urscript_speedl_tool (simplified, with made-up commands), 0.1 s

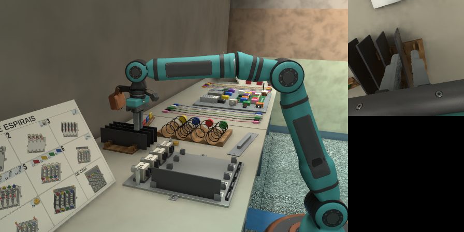R -135 387 1190, 0 100 0, -37 0 -93, 17. Base. Camera 1348, 1 27 96, 100 -2 0

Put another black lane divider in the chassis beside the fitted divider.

speedl(in_tool([-0.153, -0.015, 0.047, 0.00, 0.00, 0.00]), a=5)
rq_move(215)
set_base([0.000, 0.000, 0.00])
